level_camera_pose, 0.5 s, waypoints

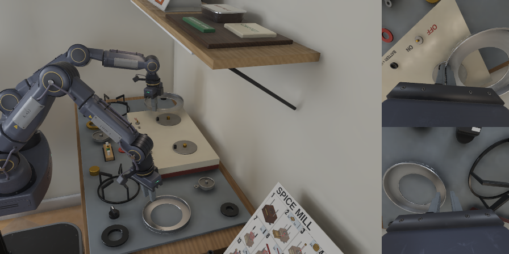R -112 771 849, 10 99 12, -76 0 65, 23. L -146 689 1379, 5 100 -1, 35 0 94, 2. Base. Camera 827, 2 50 87, 100 -4 0
R472693462510599512424500565023 L464672595505600499535500594002 B500500500

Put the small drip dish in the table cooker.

R472693462510599511425500566023 L470673573505600498535500594000
